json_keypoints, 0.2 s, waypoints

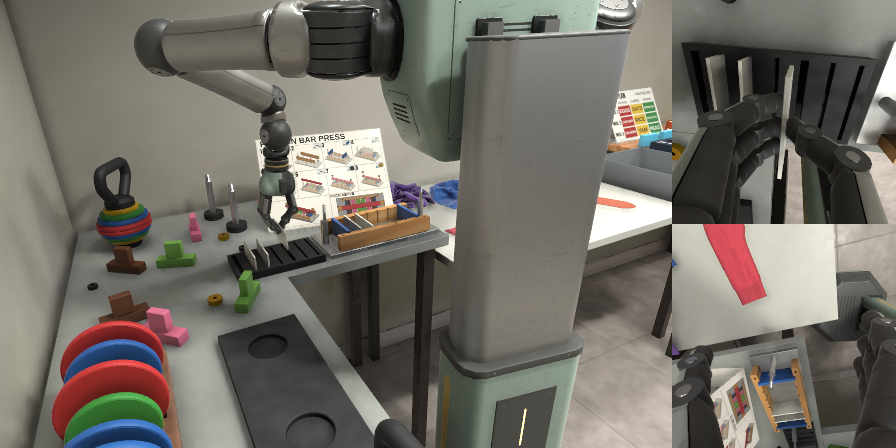R 453 -304 262, 1 0 -100, -100 -2 -1, 126, tips 0 -75 145, 23 74 147, 0 74 147, -23 74 147. L 420 320 102, -1 7 -100, 16 -98 -7, 0, tips 0 8 144, 23 -7 146, 0 -7 146, -23 -7 146. Base. Camera -644 431 548, 89 -22 -39, -26 -96 -4
{"right": {"points": [452.4, -304.2, 381.6, 526.2, -302.5, 262.0, 380.1, -305.7, 261.1], "thumb": [0.0, -75.3, 145.1], "index": [23.0, 73.7, 146.7], "middle": [0.0, 73.7, 146.7], "ring": [-23.0, 73.7, 146.7]}, "left": {"points": [421.2, 311.6, 221.9, 422.1, 310.2, 101.5, 418.9, 329.9, 102.9], "thumb": [0.0, 8.3, 143.8], "index": [23.0, -7.1, 146.2], "middle": [0.0, -7.2, 146.0], "ring": [-23.0, -7.0, 146.2]}, "base": [0.0, 0.0, 0.000]}

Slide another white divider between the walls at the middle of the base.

{"right": {"points": [452.8, -304.7, 381.4, 526.5, -302.9, 261.8, 380.4, -306.1, 261.0], "middle": [0.0, 73.6, 146.8], "ring": [-23.0, 73.6, 146.8]}, "left": {"points": [429.4, 277.3, 259.3, 429.2, 276.7, 138.8, 426.0, 296.4, 140.4], "thumb": [0.0, -20.0, 125.2], "index": [23.0, 9.6, 137.5], "middle": [0.0, 8.2, 138.5], "ring": [-23.0, 9.9, 137.4]}, "base": [-0.1, 0.1, 0.000]}
